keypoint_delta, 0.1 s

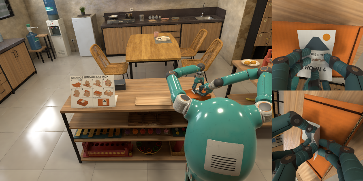R 525 904 1331, -32 74 59, 39 67 -63, 0, tips 0 -8 145, 12 10 147, -12 6 146. L 520 916 1371, 2 100 -6, 99 -1 16, 27, tips 0 22 145, 12 -22 146, -12 -22 147. Base. Camera 1813, -3 54 84, 100 6 0

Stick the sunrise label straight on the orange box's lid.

R498495501497502497501507490t500496500i500502499m500505500 L500509501501501499492500497t500503502i500500501m500500500 B500500500
